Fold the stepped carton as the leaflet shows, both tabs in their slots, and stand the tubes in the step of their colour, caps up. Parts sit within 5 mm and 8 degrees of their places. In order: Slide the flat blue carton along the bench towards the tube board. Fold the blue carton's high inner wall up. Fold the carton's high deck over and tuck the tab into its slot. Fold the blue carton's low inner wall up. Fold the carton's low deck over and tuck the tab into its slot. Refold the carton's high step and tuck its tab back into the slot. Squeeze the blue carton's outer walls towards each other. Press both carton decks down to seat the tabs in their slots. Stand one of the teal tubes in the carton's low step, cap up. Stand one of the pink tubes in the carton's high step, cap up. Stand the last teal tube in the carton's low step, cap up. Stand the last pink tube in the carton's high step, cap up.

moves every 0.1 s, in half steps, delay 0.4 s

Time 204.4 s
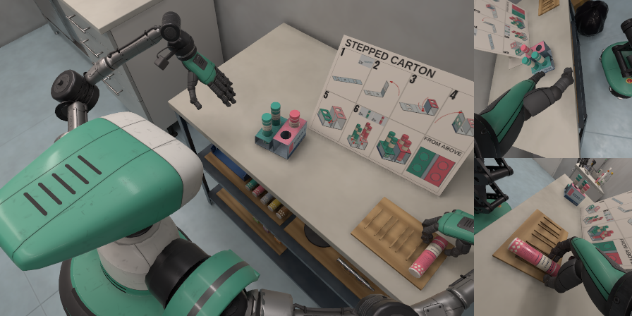C555 R603714323498600498433500574035t515522624i524571625m506571626r490540566l478538559e550671272 L453679431469595510409467527062t590428573i527356597m504347602r482356598l461375583e372656418

Rt501513496i499494498m500493497r500500499l501501499
Rt502525492i498488496m499487495r500500497l501501498
Rt503533487i498484495m499484493l501501497
Rr500500497
Ri498484495r500500497l500500498
Rt504531488m499484493r500500497l500500498
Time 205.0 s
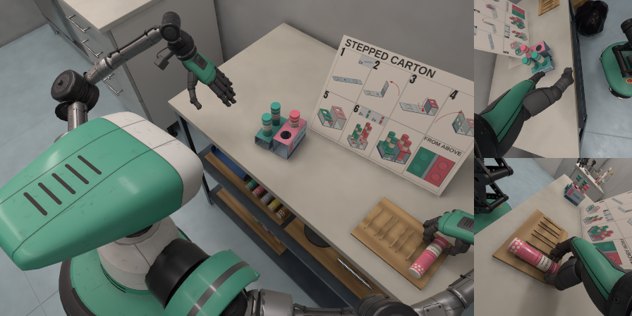C555 R603714323498600498433500574025t515526624i524566625m507566625r490540566l479539559e550671272 L453679431469595510409467527062t590428573i527356597m504347602r482356598l461375583e372656418

Rr500500497l500500498
hold
Rr500501497l500501498
hold
hold
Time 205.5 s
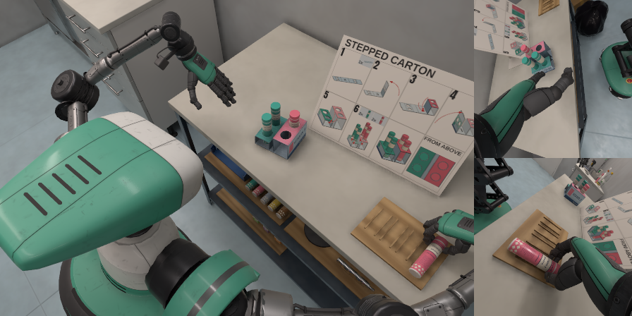C555 R603714323498600498433500574022t515528624i524566625m506566625r490540561l479540555e550671272 L453679431469595510409467527062t590428573i527356597m504347602r482356598l461375583e372656418

R500494500r500501499l500501499
R500486500
R495466505502498500500
R485442516508494498500r499501499
R469422534517488494500
